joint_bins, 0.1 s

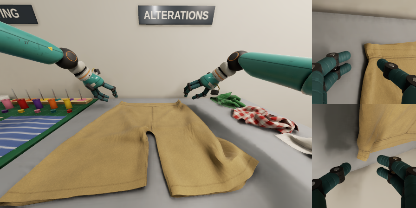R joints 68 36 -17 56 70 -65 -92, 724 -186 830, 44 53 -72, -28 85 45, 43, tips 0 -31 146, 12 30 147, -12 30 147. L joints 92 57 -87 61 -68 33 -83, 726 243 821, 50 -36 -79, -20 -93 30, 44, tips 0 31 146, 12 -30 147, -12 -30 147. Torso joints 431. Base. Head 0 23. Camera 196 0 1003, 92 0 -39, 0 -100 0

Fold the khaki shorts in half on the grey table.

127 136 126 145 125 112 146 90 128 128 128 128 128 128 128 128 128 136 135 122 140 122 136 143 89 128 128 128 128 128 128 128 128 128 128 128 128 128 128 128
